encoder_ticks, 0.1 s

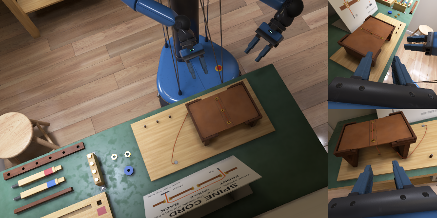R joints -35 -33 120 136 44 56, 393 -129 138, 85 0 -53, 0 -100 0, 45. L joints 7 -5 118 -124 92 -64, 453 75 240, 29 -80 -53, -94 -34 0, 45. Torso joints 769. Base. Camera 997 -394 1375, -38 5 -92, 36 93 -10
1649,1678,3414,3591,2553,2681,45,2127,1988,3394,635,3090,1321,45,769,0,0,2048

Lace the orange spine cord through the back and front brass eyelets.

1648,1656,3463,3606,2573,2658,45,2129,1987,3397,636,3095,1322,45,769,0,0,2048
